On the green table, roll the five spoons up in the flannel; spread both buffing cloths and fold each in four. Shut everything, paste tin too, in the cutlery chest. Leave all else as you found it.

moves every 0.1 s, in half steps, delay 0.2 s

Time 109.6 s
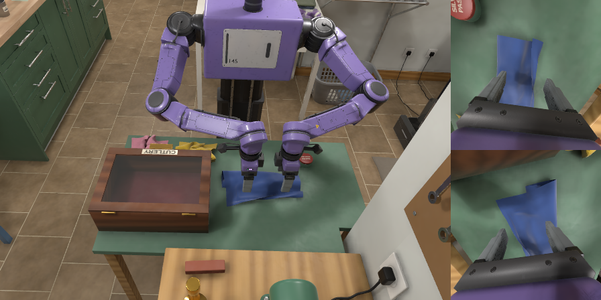C547 R524716416500600500500500600079e451671457 L556716417500600499500499400078e626659463

R499518555503500501503e483514514 L499518550501500502503
R502526544 L500526540
R500530531 L498530527
R499538517 L500538514
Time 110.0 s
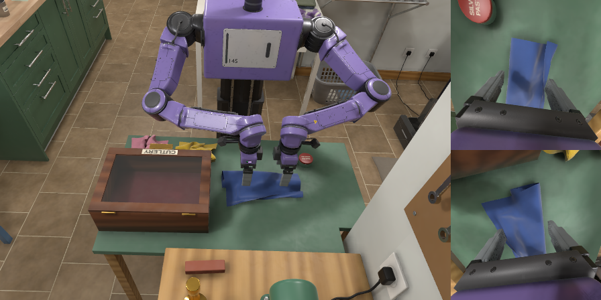C547 R524718425500600500500500600088e448673459 L556718425500600500500500400086e629660466

R500542507500500500500 L500544507
R499546503e502526515 L499546503
R501548502e505526516 L501546502
R501542502e505524516 L500540500
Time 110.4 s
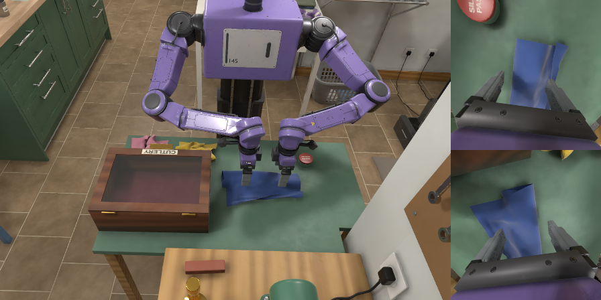C547 R524724427500600501500499600088e448675461 L556724427500600500500500400086e629663467

R501534502 L500534500
L500522500
hold
R500504500
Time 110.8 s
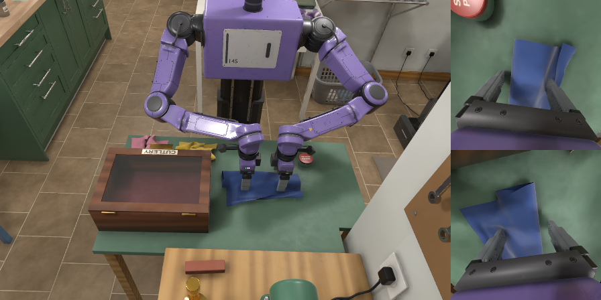C547 R524730427500600501500499600088e448678463 L556730427500600500500500400086e629665468

hold
hold
hold
R500500500500500500497 L500500500499500498497
hold
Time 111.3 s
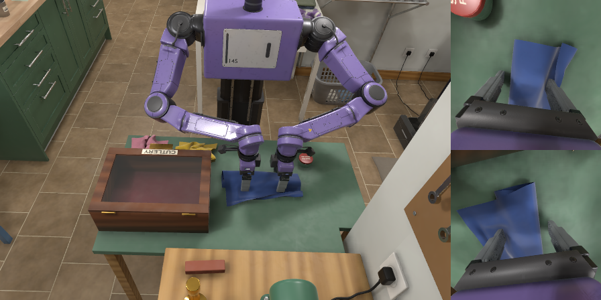C547 R524731427500600501500499600088e448679463 L556731427500600500500500400086e629665468

R500500500500500500497 L500500500500500500497
hold
R500500500500500500497 L500500500500500500497
hold
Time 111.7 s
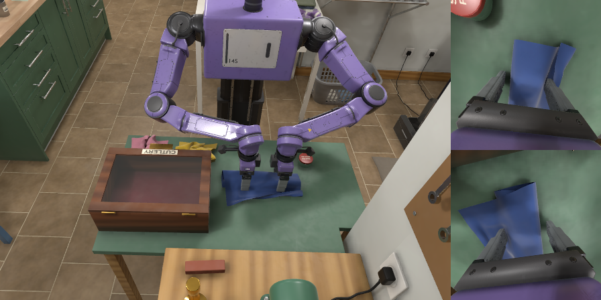C547 R524731427500600501500499600082e449679463 L556731427500600500500500400082e629665468

R498498501500500500497 L500500500500500500497
hold
R498498501500500500497 L498498501500500500497
R500500500
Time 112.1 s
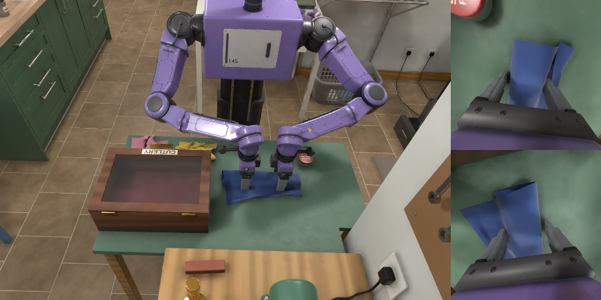C547 R524731427500600501500499600076e448679463 L556731427500600500500500400076e629665468

R500500500500500500497 L500500500500500500497
L500500500
R500500500500500500497 L500500500500500500497
hold
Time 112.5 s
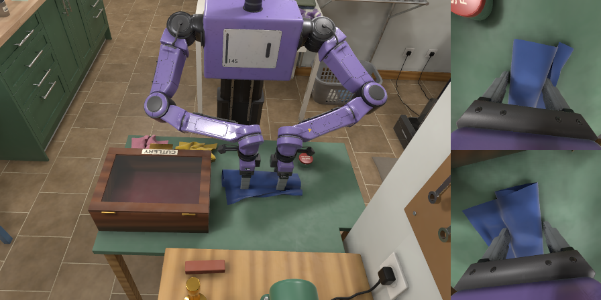C547 R524731427500600501500499600070e448679463 L556731427500600500500500400070e629665468

R500500500500500500497 L500500500500500500497
hold
R500500500500500500497 L500500500500500500497
hold
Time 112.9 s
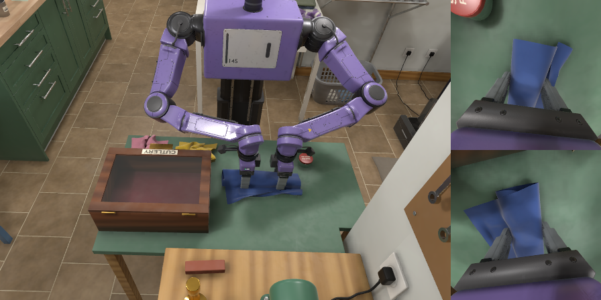C547 R524731427500600501500499600064e448679463 L556731427500600500500500400064e629665468

R500500500500500500497 L501500502500500500497
hold
R500500500500500500497 L500500500500500500497
hold
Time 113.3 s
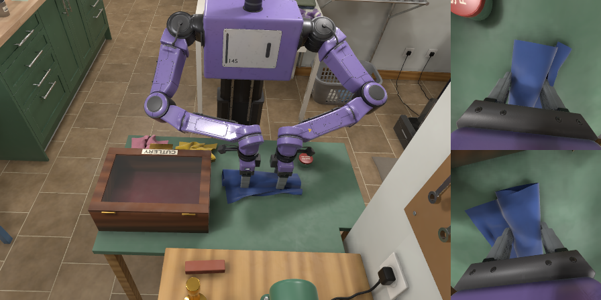C547 R524731427500600501500499600058e448678463 L556731427500600500500500400058e629665468

R500500500500500500497 L500500500500500500497
hold
R500500500500500500497 L500500500500500500497
hold
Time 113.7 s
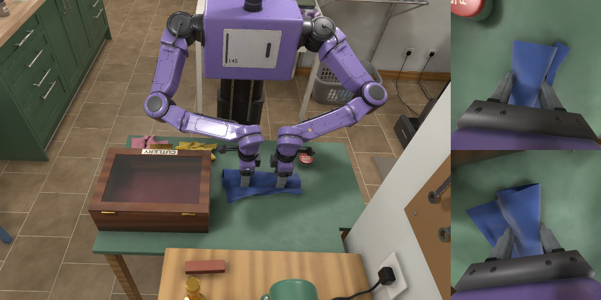C547 R524731427500600500500500600053e448678463 L556731427500600500500500400052e629665468

hold
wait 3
R501500502500500500497 L500500500500500500497
hold
R500500500500500500497 L500500500500500500497
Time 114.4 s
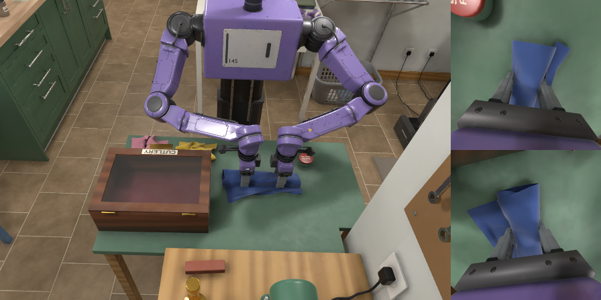C547 R524731427500600500500500600050e448678463 L556731427500600500500500400050e629665468

hold
R498500501500500500497 L500500500500500500497
hold
R498500501500500500497 L500500500500500500497
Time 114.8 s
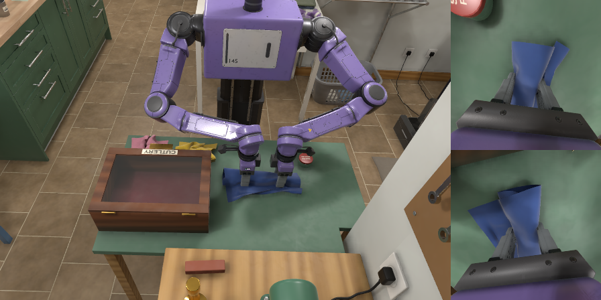C547 R524731427500600500500500600043e448678463 L556731427500600500500500400043e629665468

hold
R500502500500500500497 L500502500
hold
hold
hold
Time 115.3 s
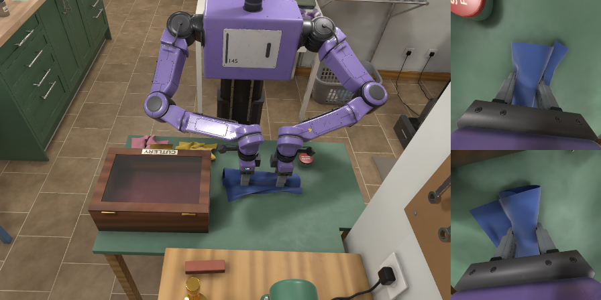C547 R524731427500600500500500600041e448678463 L556731427500600500500500400042e629665468

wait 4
R499494498 L500496500e499504503
R501488497 L499488498e500502500
R500478496 L500478496e501496497
R500470493 L501468494499502498500e501490494
R499464491 L500462493
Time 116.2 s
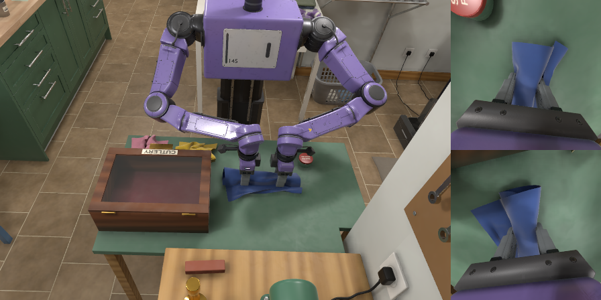C547 R524729427500600500500500600041e448678463 L556730426500600500500500400042e629665468

R500462488 L499462491
R500462486 L499462487
R500462481e506482487 L499462484
R499462479e509484487 L500462481
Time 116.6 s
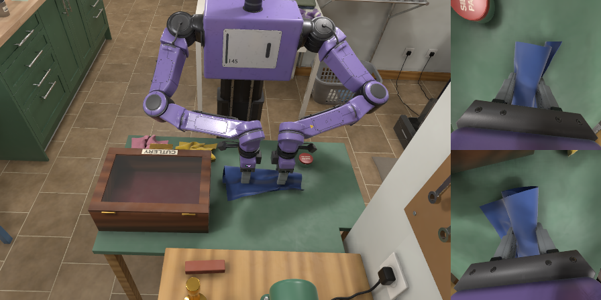C547 R524724425500600500500500600041e448675461 L556724425501600500499500400042e629663466

R500464478 L500464478
R499466477 L500466478
R500472478 L500470478
R500476481 L500476481
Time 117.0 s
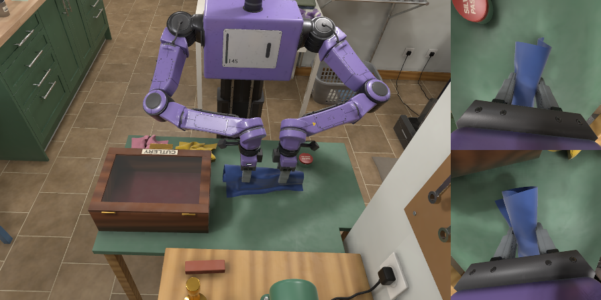C547 R524718422500600500500500600041e449672459 L556718422501600500499500400042e628660465

R499482484 L499482484
hold
R500494496500500500497
L502498499500500500497
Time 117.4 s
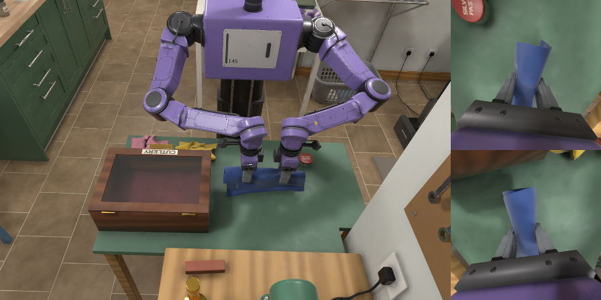C547 R524715419500600500500500600038e450670457 L556715419501600500499500400041e627658463

R500500500500500500497 L500500500500500500497
L500502500500500500497
L500502500500500500497
L500500500500500500497
